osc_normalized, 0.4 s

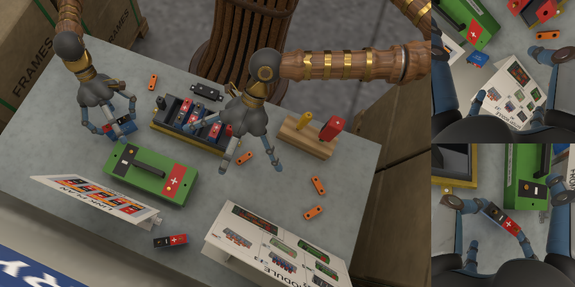R 709 -217 912, 35 44 -83, 79 -61 0, 93, tips 0 -55 178, 116 0 177, -1 57 178, -116 0 177. L 689 183 1029, 54 -5 -84, -84 -1 -54, 139, tips 0 79 179, 145 0 159, 0 -79 179, -144 0 160. Base. Camera 946 238 1897, -29 -12 -95, -38 92 0

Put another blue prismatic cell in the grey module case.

[-0.043, 0.042, 0.412, 0.000, 0.002, 0.138, 0.20, 0.000, 0.000, 0.000, 0.000, 0.000, 0.000, 0.009, -0.001, -0.006, 0.000, 0.000, 0.000, 0.000, 0.000, 0.000, 0.000, 0.000, 0.000, -0.43, 0.000, 0.000, 0.000, 0.000, 0.000, 0.000, 0.000, 0.000, 0.000, 0.000, 0.000, 0.000, 0.000, 0.000, 0.000]
